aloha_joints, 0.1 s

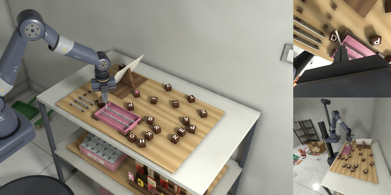R joints 31 43 83 0 54 -81, 473 -247 76, 0 0 -100, 76 -65 0, 1. Torso joints 520. Base. Camera -382 -1138 1085, 62 46 -63, 60 -80 0
[0.542, 0.750, 1.451, 0.006, 0.939, -1.413, 0.01, 0.520, 0.000, 0.000, 0.000]

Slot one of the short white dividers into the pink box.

[0.641, 0.804, 1.358, 0.006, 0.977, -1.202, 0.00, 0.520, 0.000, 0.000, 0.000]
